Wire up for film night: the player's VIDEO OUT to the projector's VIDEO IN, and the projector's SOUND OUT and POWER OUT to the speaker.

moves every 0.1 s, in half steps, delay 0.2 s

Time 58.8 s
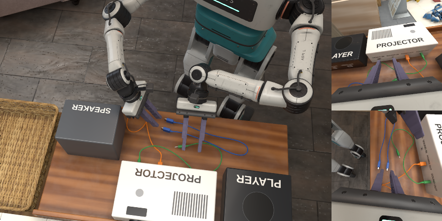C564 R490801388545588485468500405024e453750473 L520787355491569428401500512043e594727376

R520542491
R518536493
R510528496
R506516498
R502506498
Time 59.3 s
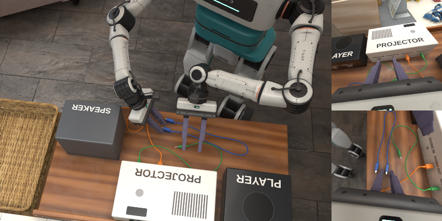C564 R495810386544589486468500405024e457754470 L520787355491569428401500512043e594727376

hold
hold
R500500500500500500477
hold
hold
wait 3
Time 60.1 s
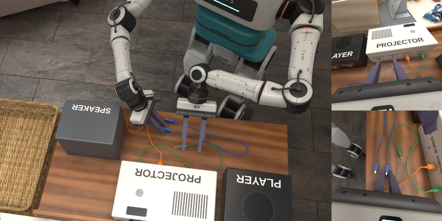C564 R495812386544589486468500405011e457755470 L520787355491569428401500512043e594727376

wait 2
R502482500496500500500 L500500506504506502500
R504464502492496500500 L501502512508516506500
R508454502484488497500 L505502518512522511500
R514456501476480497500 L509502524516524511500
R516464501472476497500 L510500533516526511500
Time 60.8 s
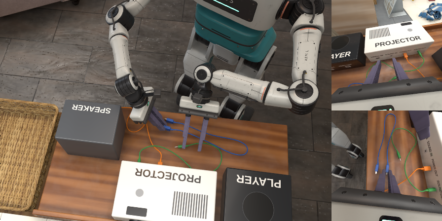C564 R496806386544588482471496405010e456754471 L520787357483571431402496520043e598727375

R518470503472476497500 L514498537514528511500
R520478505472476497500 L518498539514528511500
R520484503472478497500 L520498541515526513500
R522492503472478497500 L520498543515526513500
R524496505472476497500 L520500545516528511500
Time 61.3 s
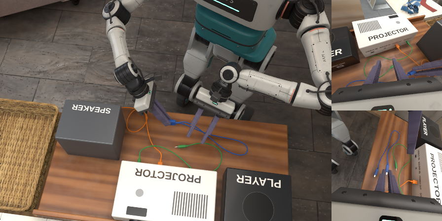C564 R501798387552580471492470405010e452755479 L524787367460576449411481542043e619727374

R524500507470476495500 L520502547516528511500e571494519
R524502507470478495500 L518500547516526511500
R524504507472478497500 L516502545516526511500
R522506507472478499500 L512504543516528511500
R522506507472478497500 L508506542516528511500
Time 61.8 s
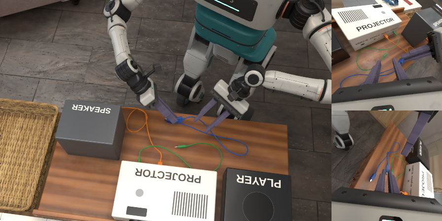C564 R507797388563568462510445417010e451762486 L529787380441576473428465559043e640727378

R522504507472476497500 L504508540516528511500
R522502507470476497500 L498512534516528511500
R520500507472478497500 L493514528516526511500
R514498505478482497500 L491514522512522511500
R510496504482486499500 L489510514508516508500
